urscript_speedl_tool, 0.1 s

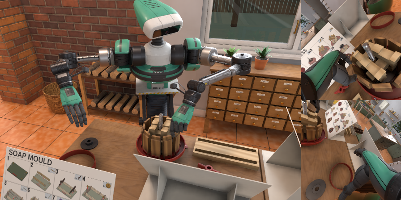R -321 556 803, 0 100 -1, 53 -1 -85, 96, tips 15 -30 112, 21 123 113, 4 125 114, -12 125 110, -29 120 89. L 106 637 788, -5 100 2, 59 1 81, 22, tips 16 -21 124, 15 -72 125, 7 -45 63, -10 -43 56, -22 -41 51. Base. Camera 1598, -1 51 86, 100 2 0

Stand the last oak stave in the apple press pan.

speedl(in_tool([-0.069, 0.033, 0.220, 0.05, 0.01, -0.35]), a=5) # right
rq_move(0) # right
set_thumb([-0.001, -0.016, -0.008]) # right
set_index([0.000, -0.031, 0.025]) # right
set_middle([0.000, -0.041, 0.029]) # right
set_ring([0.001, -0.015, 0.012]) # right
set_little([0.004, -0.009, 0.009]) # right
speedl(in_tool([0.000, 0.000, 0.000, 0.00, 0.00, 0.00]), a=5) # left
rq_move(193) # left
set_thumb([-0.001, 0.009, -0.001]) # left
set_index([0.000, 0.000, 0.000]) # left
set_middle([0.000, 0.000, 0.000]) # left
set_ring([0.000, 0.000, 0.000]) # left
set_little([0.000, 0.000, 0.000]) # left
set_base([0.000, 0.000, 0.00])
